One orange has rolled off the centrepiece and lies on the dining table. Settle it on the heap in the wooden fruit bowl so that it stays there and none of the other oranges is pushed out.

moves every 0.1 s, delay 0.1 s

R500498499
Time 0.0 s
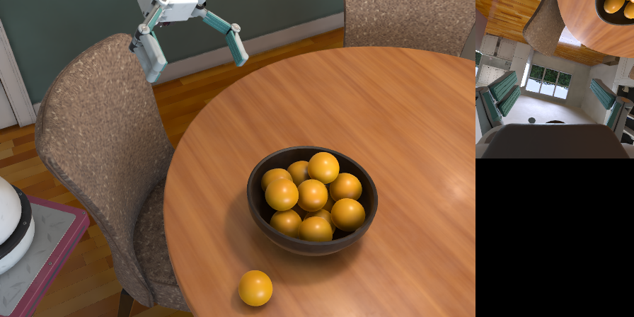C545 R490599390538547420581525553120e422515386

R500501497502502499500
R501505493505505497500
R503509490507508496500
R503513487509511495500
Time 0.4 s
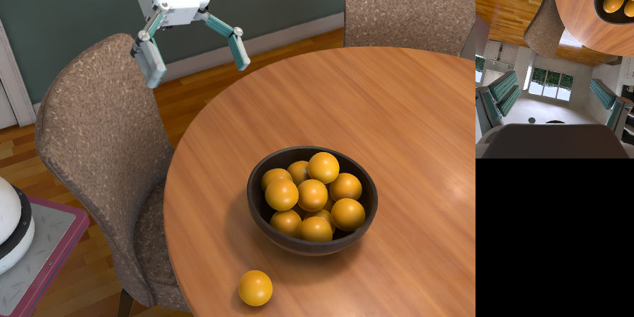C545 R490601388535549421584520550120e422515386

R503515486511513495500
R503515486512513494500
R503515487512513494500
R503516487511512494497
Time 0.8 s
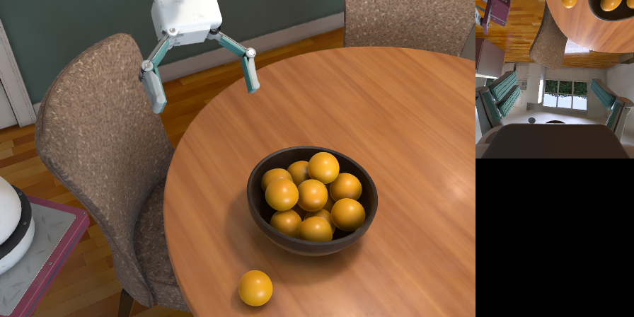C545 R492608382525559424593506535120e425515385

R503516487511512494500
R502516487511513494495
R502515488511513494500
R503516488512512494497
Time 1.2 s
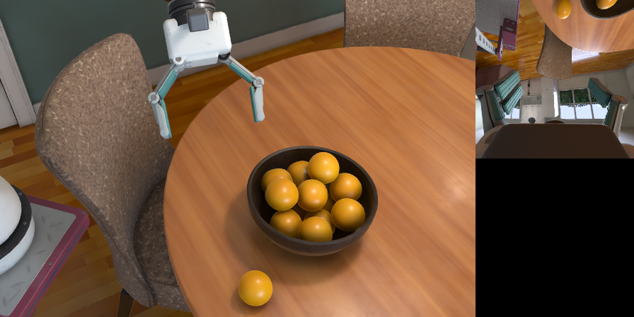C545 R493616377517569430598493516114e427515384

R502517488512512494500
R502516489511512494500
R502516489511513495500
R502516489511512495495
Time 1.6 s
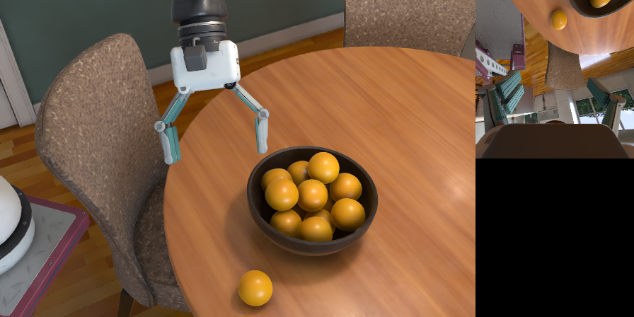C545 R494623373511579440598483495111e429515382

R503517489512512494500
R502517490512512494500
R502517490511513494497
R502517490511513494495
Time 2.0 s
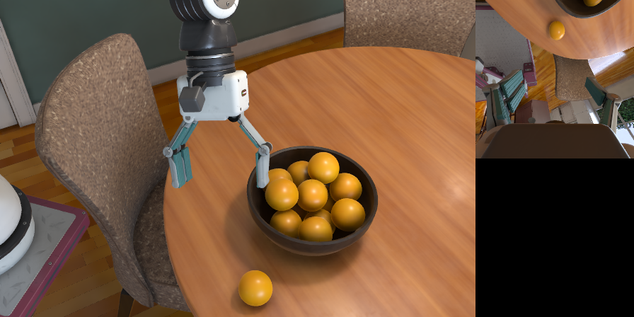C545 R496632368508588453594477473104e431516380

R503517490511512494500
R502517491511512494497
R502518492511512494500
R502518491512513494500
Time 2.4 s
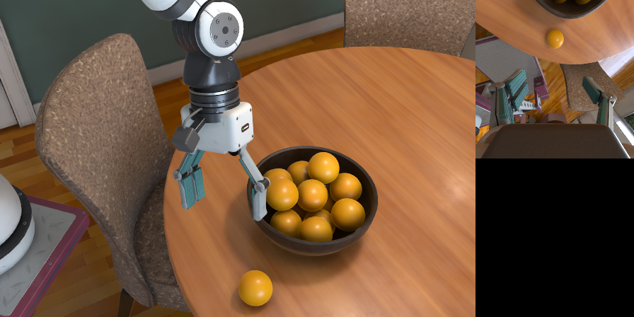C545 R497640364508594466584475452098e434516378

R502518492511512494497
R502518492511512494495
R503518493512512494500
R503517493512513494500
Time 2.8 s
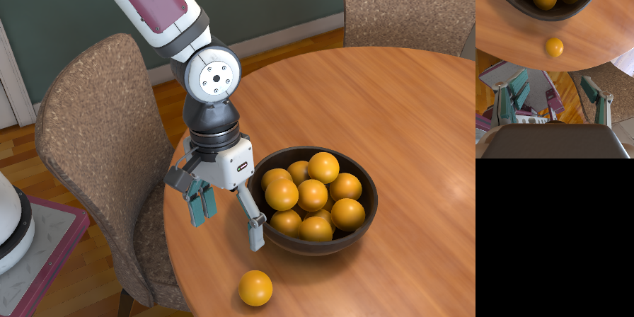C545 R498649361511597480571478433093e439518375

R503518494511513494500
R502518494511512494500
R503519495511512494500
R503519495511513494500
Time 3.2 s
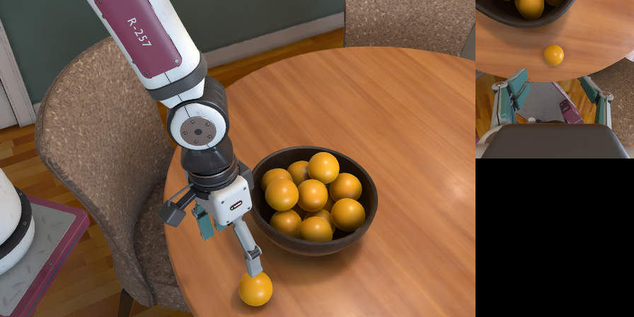C545 R500657358517598494555485418093e445520369

R503519497511513494500
R503518497512513493500
R503516499511511494500
R503513500509509495500
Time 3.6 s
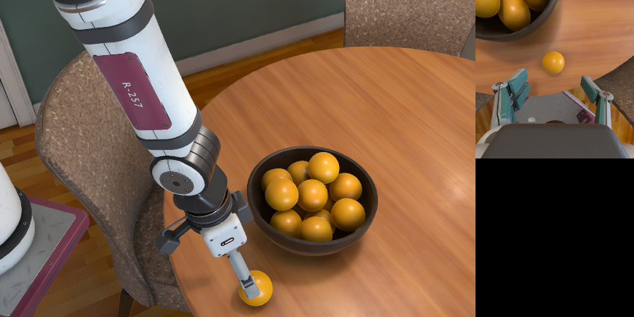C545 R501666357526596505536495407093e453524353

R502508500505505497500
R500502500502502499500
hold
hold
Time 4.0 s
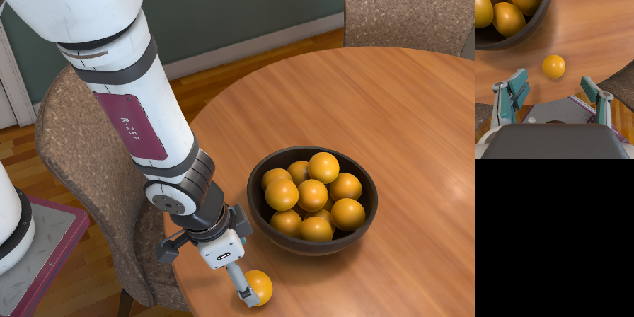C545 R502670357530595509530500404093e456528343

hold
hold
R499498499
R498497499
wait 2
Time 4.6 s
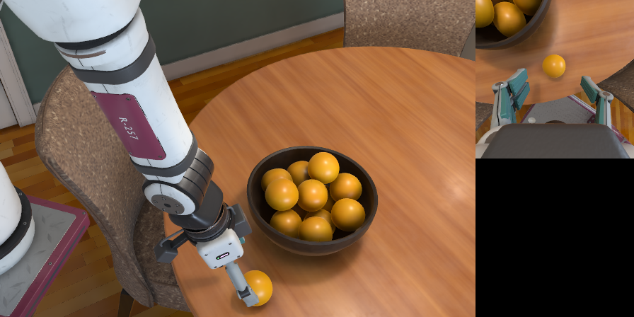C545 R502669357530595509530500405093e456528343

R500499500
R502504500
R505510501
R509520504
R513528505
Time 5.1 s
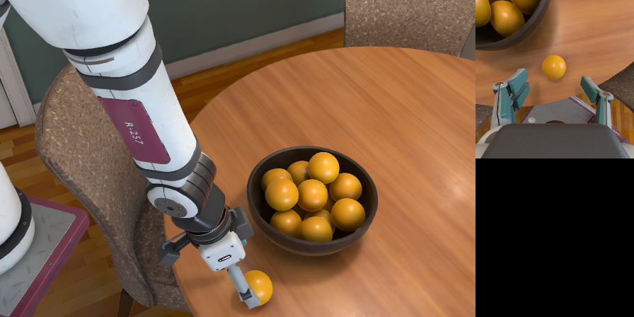C545 R503672358530595509530500405093e459530342

R512530504
R509526503500500500480
R506518502
R504511501
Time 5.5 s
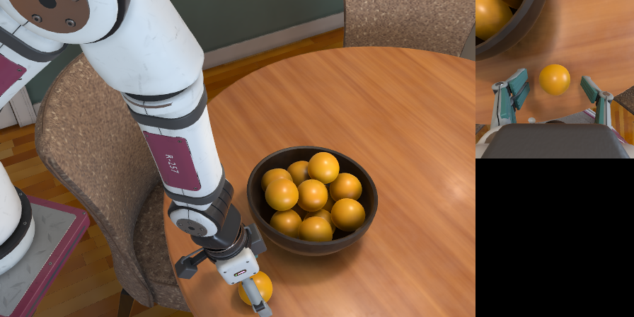C545 R508684360530595509530500405092e471541342

R501504500
R500500500
hold
R500498500500500499479
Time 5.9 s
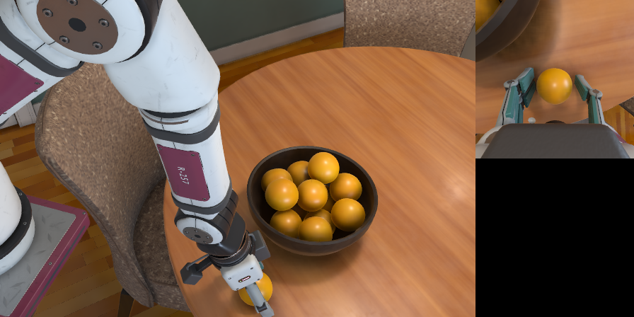C545 R509688360530595509530500405073e474544342

hold
hold
R500500498500500500500
hold
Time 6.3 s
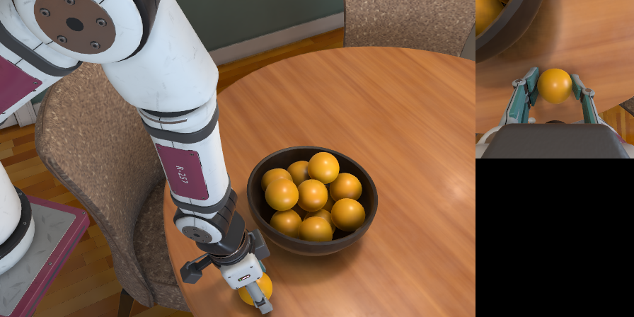C545 R509687360530595510530500405056e474544341

hold
hold
hold
R498495497
R496487494
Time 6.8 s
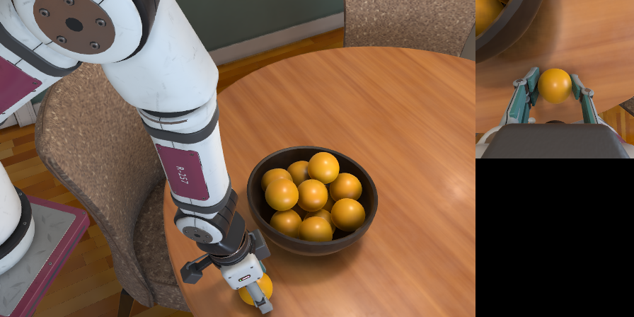C545 R509687360530595510530500405054e474544341

R495473492501501500500
R494461491502504500500
R499456496503509500500
R506456504505514500500
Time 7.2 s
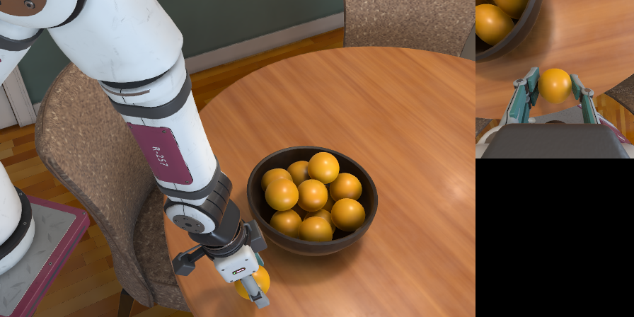C545 R508675357531595510526502403054e465535340

R513460512506517500500
R518466518507517500500
R523472523507517499500
R525477526507517500500
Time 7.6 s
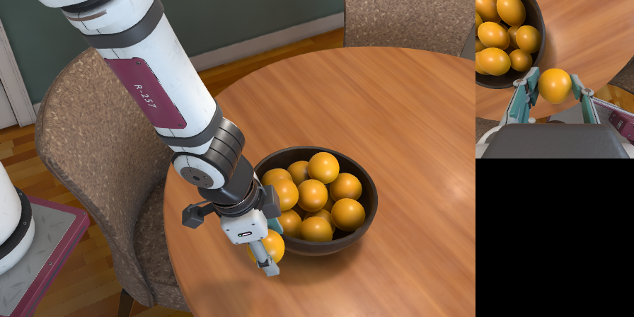C545 R514659363533594511501511401054e453525348

R526483528507517500500
R528485529507518499500
R527488529506517499500
R527489529506517500500
